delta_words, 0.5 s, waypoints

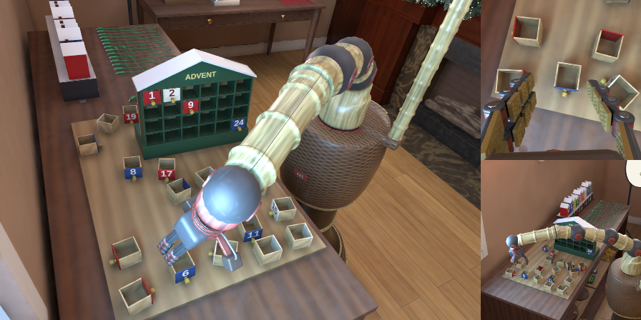R -50 605 427, -28 90 32, 75 -1 66, 68. Camera 778, 7 65 76, 99 -11 0

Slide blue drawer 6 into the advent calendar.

R down 80 away 5
